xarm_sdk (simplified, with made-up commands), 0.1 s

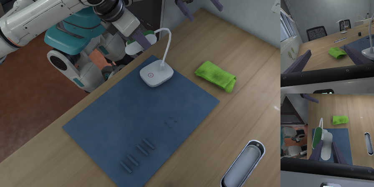R 400 -249 302, 23 45 -86, 88 -47 0, 35. L 507 156 158, 75 -65 -7, -66 -75 -8, 128. Base. Camera 625 -724 802, -24 50 -83, 90 43 0
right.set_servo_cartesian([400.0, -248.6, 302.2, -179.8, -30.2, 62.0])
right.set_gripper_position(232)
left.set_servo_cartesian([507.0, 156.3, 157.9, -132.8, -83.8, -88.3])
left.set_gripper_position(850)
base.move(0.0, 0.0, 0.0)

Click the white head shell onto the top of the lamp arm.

right.set_servo_cartesian([389.8, -228.0, 300.0, -179.8, -30.2, 61.6])
right.set_gripper_position(0)
left.set_servo_cartesian([507.1, 156.3, 157.6, -132.8, -83.8, -88.3])
